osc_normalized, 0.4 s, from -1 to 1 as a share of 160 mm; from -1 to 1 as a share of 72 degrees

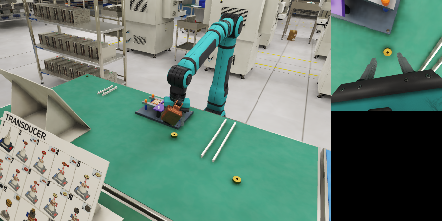R 558 -218 877, 0 -1 -100, -15 99 -1, 57. Camera 1453 -149 1460, -86 -11 -50, -16 99 6

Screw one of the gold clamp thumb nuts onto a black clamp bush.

[0.002, 0.001, -0.028, 0.001, 0.001, 0.002, -0.03]
